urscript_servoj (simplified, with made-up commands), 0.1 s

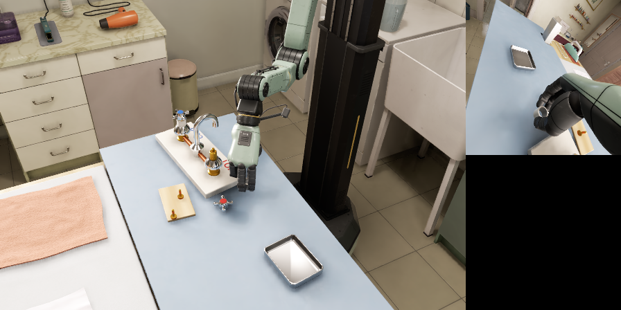R joints -37 16 96 7 -76 -12, 529 389 69, 0 -1 -100, 65 76 -1, 20, tips 20 35 148, 31 74 150, 8 75 150, -13 52 67. Torso joints 798. Base. Camera 1003 1190 957, -36 -67 -65, -88 47 0
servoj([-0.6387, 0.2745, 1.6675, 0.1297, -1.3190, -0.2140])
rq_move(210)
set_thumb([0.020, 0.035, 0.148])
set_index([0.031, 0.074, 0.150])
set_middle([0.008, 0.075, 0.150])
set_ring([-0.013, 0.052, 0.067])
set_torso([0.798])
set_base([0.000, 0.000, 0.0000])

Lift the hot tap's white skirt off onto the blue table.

servoj([-0.6198, 0.2667, 1.5753, 0.2087, -1.2312, -0.3373])
rq_move(243)
set_thumb([0.022, 0.050, 0.144])
set_index([0.030, 0.067, 0.148])
set_middle([0.008, 0.068, 0.147])
set_base([0.000, 0.000, -0.0002])
